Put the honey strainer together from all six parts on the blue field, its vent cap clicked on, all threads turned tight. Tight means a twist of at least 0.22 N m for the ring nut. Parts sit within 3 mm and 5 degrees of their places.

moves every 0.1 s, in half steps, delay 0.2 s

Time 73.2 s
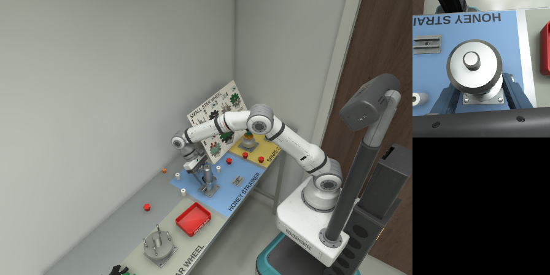C540 R483749465546583468444500417058e541663466

R501500496500596500500
R501500496499598501500
R501500496499598501500
R500500497500598500500
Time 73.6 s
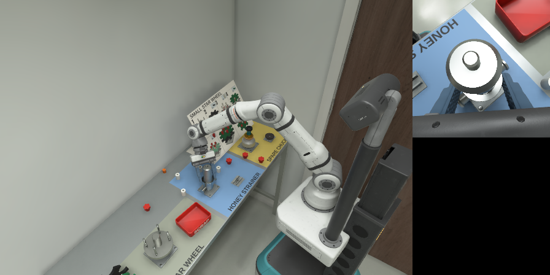C540 R484749465512582445402499478058e552654470

R500500497500596500500
R500500497500598500500
R501500499500594500500
R503498500500586500500
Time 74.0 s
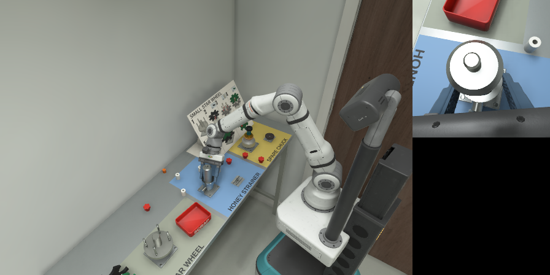C540 R484749465475582449410499543059e566644468

R503498500500576500500
R504498501500560500500
R504498501500548500500
R503498500500536500500
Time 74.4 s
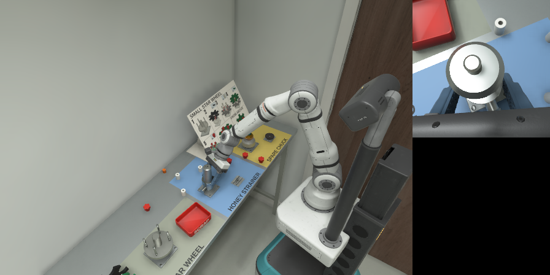C540 R483749465450582471449499586059e577638461

R503498500500522500500
R503498500500510500500
R501498499
hold
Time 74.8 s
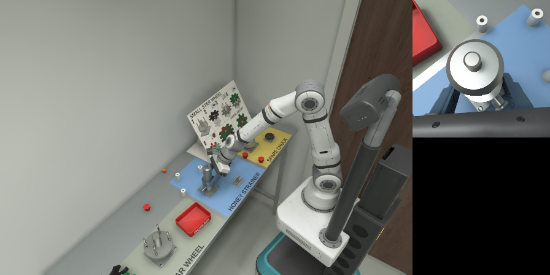C540 R484749465445582484472499596058e580636457

hold
R501498499500504500500
R501498499500510500500
R500498497500518500500
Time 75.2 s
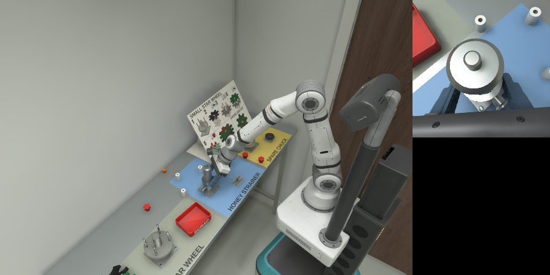C540 R484749465445582485474499596058e580636457

R499498499499524501500
R499498499499522501500
R500498497500516500500
R501498499500510500500
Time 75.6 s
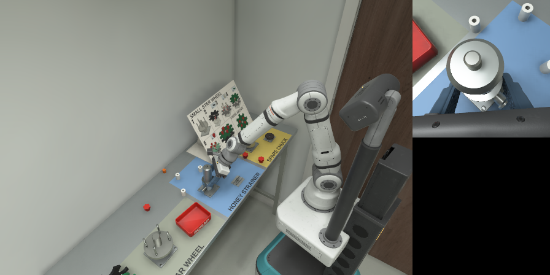C540 R484749465443582491485500599058e581636456

hold
hold
hold
R503498500500504500511
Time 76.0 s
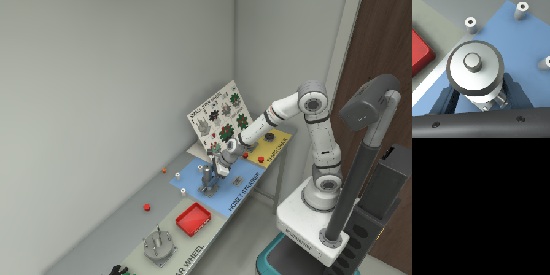C540 R484749465443582494489500599059e581635455

hold
hold
R501500499
R503496500
R511486500
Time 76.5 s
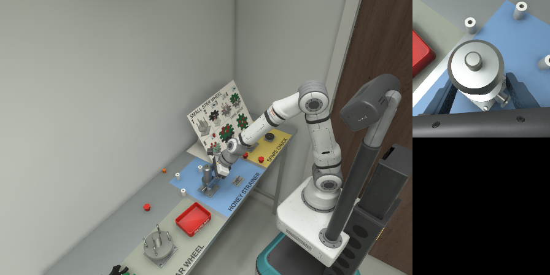C540 R484749465443582495491500600070e582635455

R524466501
R535442501
R538420501501500507464
R535402498503502517500
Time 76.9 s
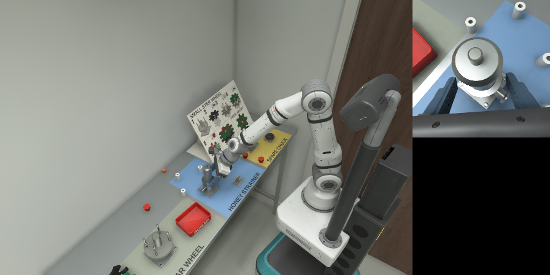C540 R485747465443582495491500600070e586634454

R520394497503506525500
R499392499502512533500
R465408507502518533500
R429428520500522528500
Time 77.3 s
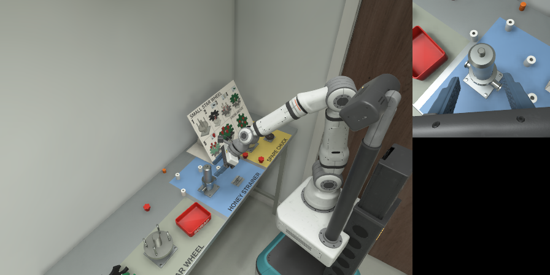C540 R493728464435576497493497600057e605630450

R403452530499524521500
R394476533496524516500
R397496533497526511500
R401516534497528506500
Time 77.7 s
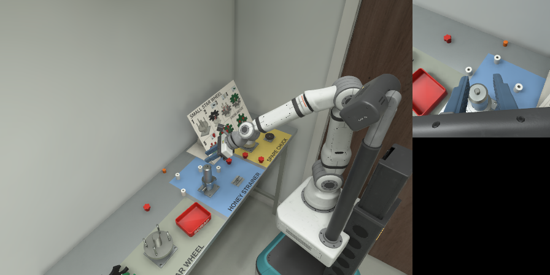C540 R481713468421561507507497600034e606630450

R405536536497530500500
R412554537496532493500
R420570538494532492500
R427580540496532490500
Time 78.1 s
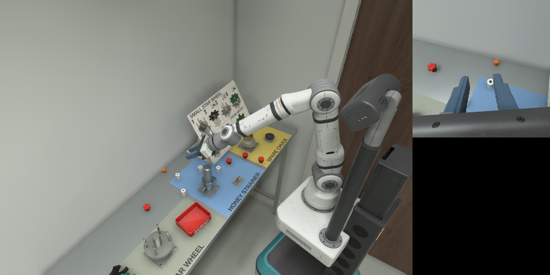C540 R464714474420557519523500597034e586634452

R432586540497532489500
R436590536496532487500
R441592534494528489500
R446586531496520490500
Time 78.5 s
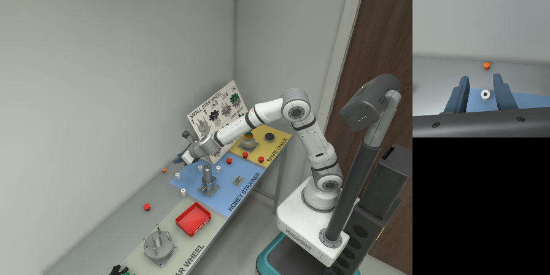C540 R446731483432564535547501588034e564643454

R455572528497514494500
R468550518499508496500
R480528511
R492510503
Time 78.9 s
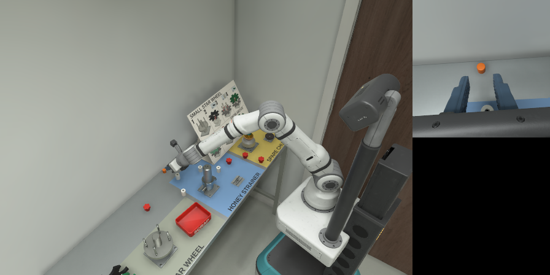C540 R435748489443570543560500580034e546656456

hold
hold
R500498500
hold
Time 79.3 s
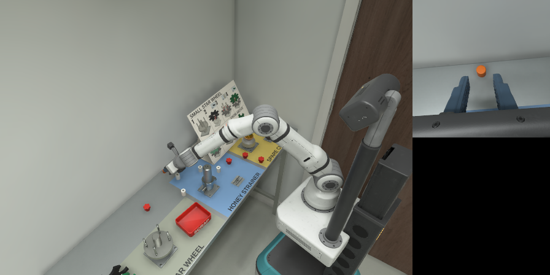C540 R433752491444571543561500579034e542659457

hold
R496506504
R489514509
R477528517
R470536521
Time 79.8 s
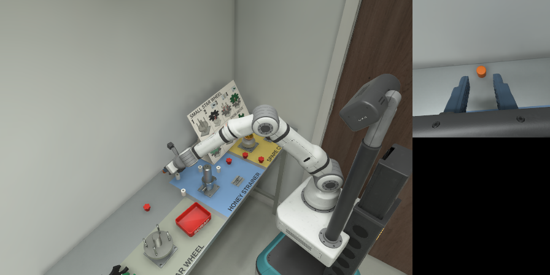C540 R432752491444571543561500579034e542660457

R472538523
R475530520
R482520516
R487514510
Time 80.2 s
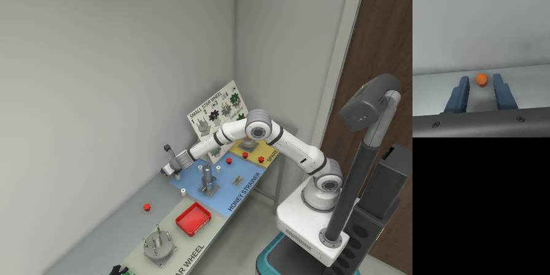C540 R427759495444571543561500579034e537666459

R494510506
hold
hold
R501498499500500500466
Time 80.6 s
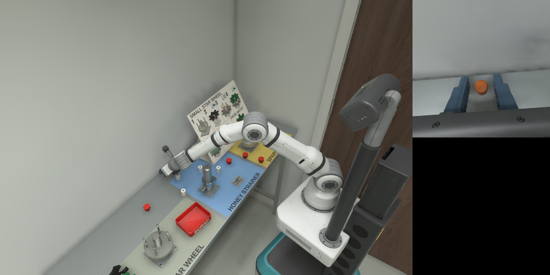C540 R424762497444571543561500579034e534670460

hold
hold
hold
hold
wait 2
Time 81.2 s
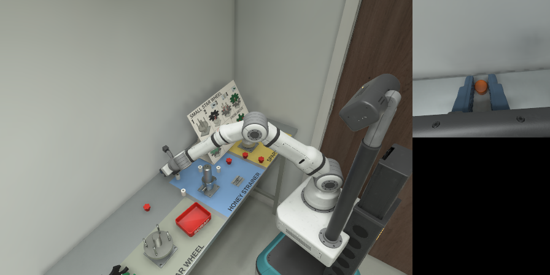C540 R424762497444571543561500579018e534670460

hold
R500486500
R501470499
R516442490
R531424480500498500500
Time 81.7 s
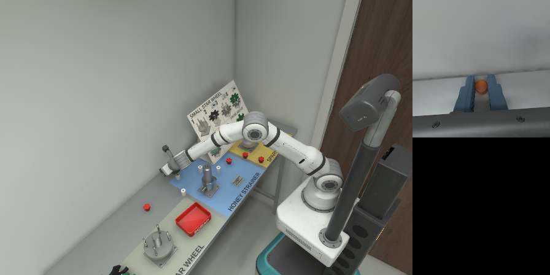C540 R424760497444571543561500579017e534669460

R552416464500494500500
R569422453500488500500
R578426447500484500500
R582428446499482499500
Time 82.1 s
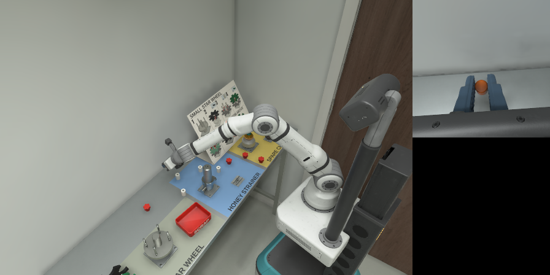C540 R432746492443570542559500581017e543659458

R582430446499480499500
R586434447499480499500
R590438449500480500500
R593442452500480500500
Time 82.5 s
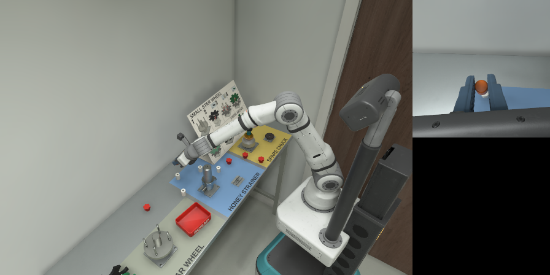C540 R448732481438570534548500588017e561645454

R597448453500480497500
R599452454500482497500
R593462460499486499500
R582472466500492500500
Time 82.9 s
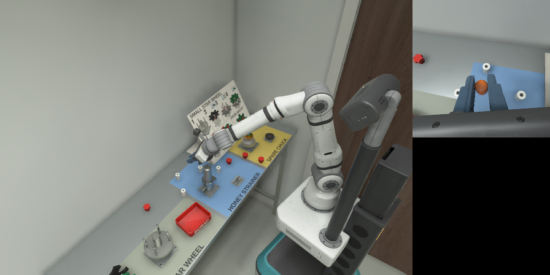C540 R467720472434571525536500593017e583635451

R555494479500496500500
R530512487
R508516494
hold
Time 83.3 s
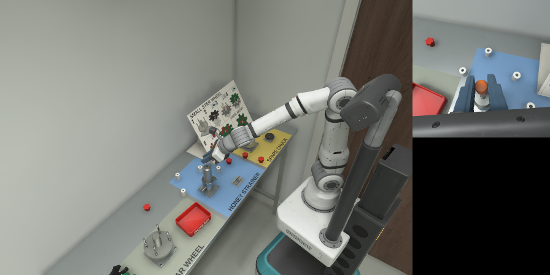C540 R481716466432570522530500595017e602631449

hold
hold
hold
hold
R501500501
